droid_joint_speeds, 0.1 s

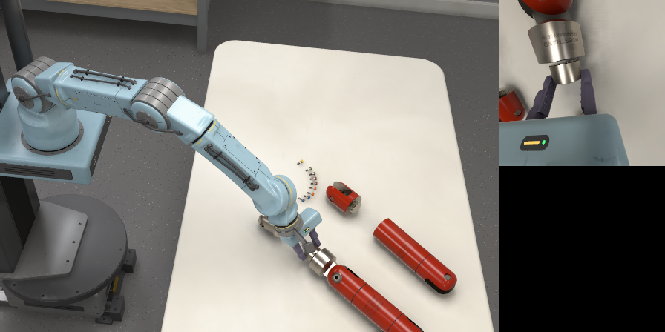R joints 28 65 10 60 -22 31 -158, 761 -306 35, 45 -17 -88, -66 -72 -20, 40. Torso joints 445. Base. Camera 627 -1206 1317, -1 67 -74, 99 8 6

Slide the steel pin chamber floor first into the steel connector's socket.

[-0.03, -0.07, -0.07, 0.23, 0.05, -0.43, 0.22, 0.58, 0.000, 0.000, 0.000, 0.00]
